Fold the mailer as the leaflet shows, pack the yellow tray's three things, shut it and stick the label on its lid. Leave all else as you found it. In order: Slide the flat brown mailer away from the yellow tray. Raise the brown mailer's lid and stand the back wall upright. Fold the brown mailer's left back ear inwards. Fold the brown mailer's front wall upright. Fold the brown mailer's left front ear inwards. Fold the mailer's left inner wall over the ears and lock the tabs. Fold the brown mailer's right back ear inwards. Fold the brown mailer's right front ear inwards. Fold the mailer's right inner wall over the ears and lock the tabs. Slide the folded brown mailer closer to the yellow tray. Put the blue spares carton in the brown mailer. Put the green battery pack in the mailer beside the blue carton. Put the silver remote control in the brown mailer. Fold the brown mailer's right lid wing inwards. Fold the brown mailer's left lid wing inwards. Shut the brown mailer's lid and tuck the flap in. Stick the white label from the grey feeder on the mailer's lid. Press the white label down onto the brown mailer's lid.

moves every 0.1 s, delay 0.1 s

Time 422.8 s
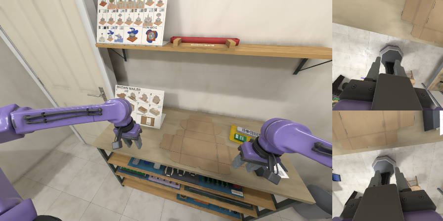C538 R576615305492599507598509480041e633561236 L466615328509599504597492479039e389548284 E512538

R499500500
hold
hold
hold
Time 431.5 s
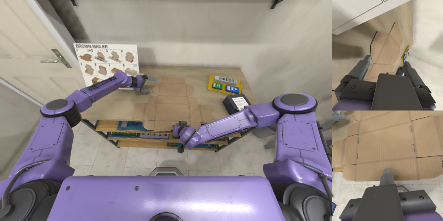C557 R518654322484578561599513509000e603577301 L477646396574556536550417524093e410588301 E500557

R500514501501500500500 L501508501
R500514501
R500515501502500500500
R500514501503500500500
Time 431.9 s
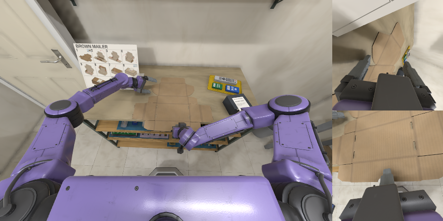C557 R518659323484577561599513509000e602580301 L477649396574556536550417524093e411589301 E500557

R500514501503500500500 L502500501500500499500
R500511501 L513500506503500496500
L526499512505500493500
L537499517507500491500
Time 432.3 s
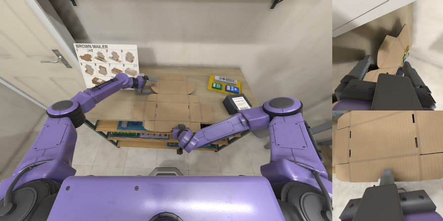C557 R518663323484575564599513509000e600583302 L479649398576554537549416523093e412590302 E500557

L538498518508500490500
L528499513
L515500507
L505500503501500498500
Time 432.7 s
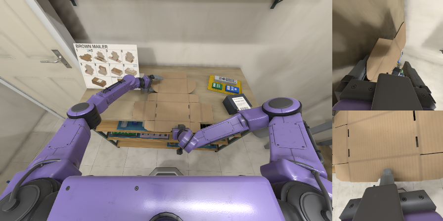C557 R518664323484576564599513509000e600583302 L490648403581544540540410516093e424596304 E500557

R500498500
R500489500
R500478502501500500500 L500500500
R498472514507500500500
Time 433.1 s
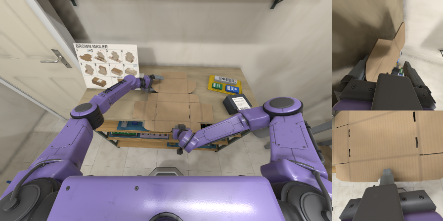C557 R518662323484576563599513509000e600583302 L491648403581542540539409516093e426597304 E500557

R495472527514500500500
R493480542519500500500
R491488552521500499500
R491498550518500499500
